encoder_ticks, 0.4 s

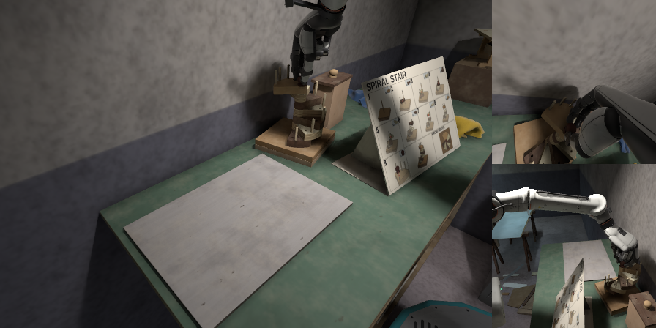R joints 9 29 74 -49 62 45, 766 -188 1087, 1 1 -100, 57 -82 -1, 18, tips 22 48 175, 34 87 178, 8 88 177, -14 61 79, -31 60 72. Torso joints 530. Base. Camera 525 635 1349, 38 -73 -56, -89 -46 -1
2147,2382,2895,1490,2758,2555,18,22,48,175,34,87,178,8,88,177,-14,61,79,-31,60,72,530,0,0,2048

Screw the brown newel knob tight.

2100,2551,2628,1270,3193,2711,4,23,55,174,33,82,177,9,84,176,-15,61,79,-30,59,73,530,0,0,2048
